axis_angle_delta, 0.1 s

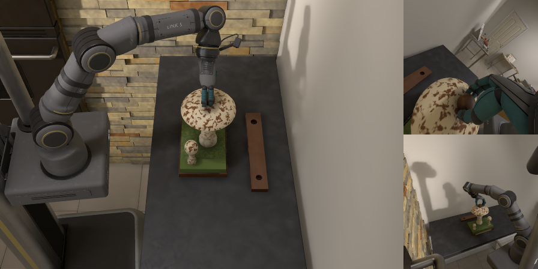R 492 44 246, 0 0 -100, -25 -97 0, 32, tips 12 16 104, 20 61 105, 4 61 105. Base. Camera 383 -779 1134, 7 61 -79, 99 -11 0

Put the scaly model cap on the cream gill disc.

position: 0.0 0.0 0.0; rotation: 0.00 0.00 1.00 30.5; gripper: 3.6; thumb: -0.1 -0.2 0.0; index: 0.0 0.2 0.0; middle: 0.0 0.2 0.0
base: 0.0 0.0 0.0
